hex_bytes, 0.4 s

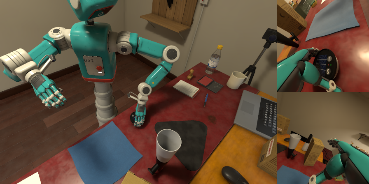R -199 323 309, 62 79 -3, 47 -40 -79, 63, tips 10 -24 69, 14 87 70, 2 88 71, -8 88 68, -21 83 54. L 16 645 487, -15 98 11, 4 -11 99, 63, tips 10 17 76, 14 -78 76, 3 -80 76, -8 -82 73, -19 -77 61. Camera 666, 3 69 73, 100 -4 0

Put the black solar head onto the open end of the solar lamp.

80080080080080080000080080080080080080080080080080080080080080080080080183E8008008000008018267EE8017DC7F08007EA7F9800800800800800800
